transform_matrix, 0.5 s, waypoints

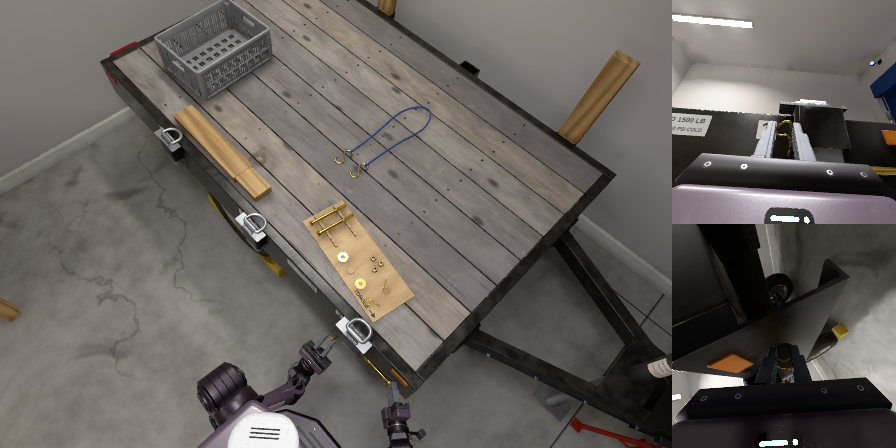R 478 -52 638, 63 73 -27, -41 1 -91, 18. L 422 204 674, 67 0 74, 1 -100 -1, 23. Base. Camera 116 -71 2246, 35 33 -88, 73 -68 4
right matrix: 0.664 -0.407 0.627 0.478 -0.681 0.015 0.732 -0.052 -0.307 -0.913 -0.268 0.638; gripper: 0.018
left matrix: -0.738 0.013 0.674 0.422 -0.015 -1.000 0.004 0.204 0.674 -0.007 0.738 0.674; gripper: 0.023
base: 0.000 0.000 0.000

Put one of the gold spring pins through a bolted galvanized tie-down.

right matrix: 0.665 -0.406 0.627 0.478 -0.680 0.019 0.733 0.000 -0.310 -0.913 -0.264 0.637; gripper: 0.000
left matrix: -0.738 0.013 0.674 0.422 -0.015 -1.000 0.004 0.204 0.674 -0.007 0.739 0.674; gripper: 0.000
